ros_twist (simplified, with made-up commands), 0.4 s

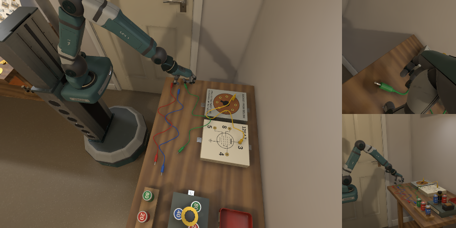R 608 67 833, 4 -3 -100, 99 14 4, 39, tips 15 10 114, 15 83 115, 6 43 74. Base. Camera 675 -560 1556, -13 50 -85, 98 17 -5

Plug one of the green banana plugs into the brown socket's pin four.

twist: {linear: {x: 0.005, y: 0.002, z: -0.011}, angular: {x: 0.00, y: 0.00, z: 0.00}}
gripper: {position: 0.031}
thumb: {thumb_x: 0.003, thumb_y: 0.014, thumb_z: -0.016}
index: {index_x: 0.003, index_y: -0.012, index_z: -0.017}
middle: {middle_x: 0.000, middle_y: 0.000, middle_z: 0.000}
cmd_vel: {linear: {x: 0.000, y: 0.000}, angular: {z: 0.000}}
